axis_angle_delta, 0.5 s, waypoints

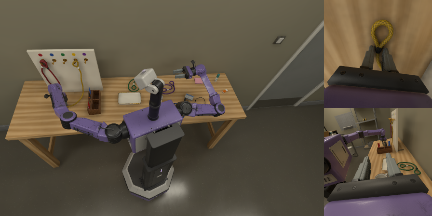R 354 -333 306, 20 98 -6, 98 -20 0, 42. L 593 511 13, 0 0 -100, 87 -50 0, 24. Base. Camera -456 306 1283, 47 -33 -82, -44 -89 11

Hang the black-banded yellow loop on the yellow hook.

right position: 0.0 0.0 0.0
left position: 0.0 -0.7 2.9; rotation: -0.15 -0.69 -0.71 6.8; gripper: 0.0
base: 0.0 0.0 0.0
